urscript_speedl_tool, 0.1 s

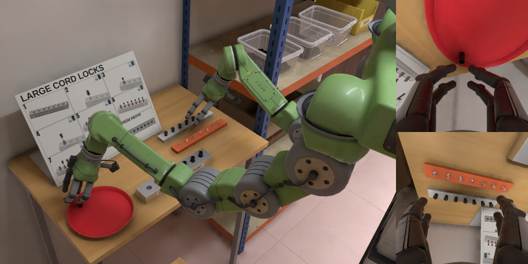R 58 838 1144, -33 92 21, -53 0 -85, 126, tips 18 -74 147, 18 74 147, -18 74 147, -18 -74 147. L -317 883 771, -43 89 -14, 30 0 -95, 21, tips 18 18 146, 18 -19 147, -18 -19 146, -18 19 146. Base. Camera 943, 3 64 77, 100 -4 0

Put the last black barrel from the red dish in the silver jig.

speedl(in_tool([0.000, 0.000, 0.000, 0.00, 0.00, 0.00]), a=5) # right
rq_move(0) # right
set_thumb([0.000, 0.000, 0.000]) # right
set_index([0.000, 0.000, 0.000]) # right
set_middle([0.000, 0.000, 0.000]) # right
set_ring([0.000, 0.000, 0.000]) # right
speedl(in_tool([0.014, 0.002, 0.029, -0.11, 0.02, -0.19]), a=5) # left
rq_move(213) # left
set_thumb([0.000, 0.000, 0.000]) # left
set_index([0.000, 0.000, 0.000]) # left
set_middle([0.000, 0.000, 0.000]) # left
set_ring([0.000, 0.000, 0.000]) # left
set_base([0.000, 0.000, 0.00])
